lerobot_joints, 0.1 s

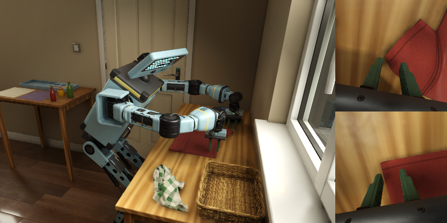R joints 122 23 -90 77 89 -89 -37, 602 -122 822, 0 0 -100, -100 -2 0, 31. L joints 122 19 -92 46 91 -88 116, 693 225 819, 0 0 -100, -100 1 0, 32. Torso joints 312. Base. Camera 641 -1340 1508, -23 90 -37, 97 26 3
{"right_j1.pos": 121.7, "right_j2.pos": 22.7, "right_j3.pos": -90.2, "right_j4.pos": 76.9, "right_j5.pos": 88.9, "right_j6.pos": -89.1, "right_j7.pos": -37.0, "right_grip.pos": 28, "left_j1.pos": 122.4, "left_j2.pos": 19.2, "left_j3.pos": -92.1, "left_j4.pos": 45.5, "left_j5.pos": 90.8, "left_j6.pos": -87.5, "left_j7.pos": 115.9, "left_grip.pos": 29, "t1.pos": 311.9, "forward.pos": 0.0, "left.pos": 0.0, "turn_left.pos": 0.0}

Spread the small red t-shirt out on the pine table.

{"right_j1.pos": 121.5, "right_j2.pos": 22.7, "right_j3.pos": -90.2, "right_j4.pos": 76.9, "right_j5.pos": 88.7, "right_j6.pos": -88.9, "right_j7.pos": -37.0, "right_grip.pos": 28, "left_j1.pos": 122.2, "left_j2.pos": 19.1, "left_j3.pos": -92.1, "left_j4.pos": 45.2, "left_j5.pos": 90.7, "left_j6.pos": -87.4, "left_j7.pos": 115.7, "left_grip.pos": 29, "t1.pos": 311.9, "forward.pos": 0.0, "left.pos": 0.0, "turn_left.pos": 0.0}
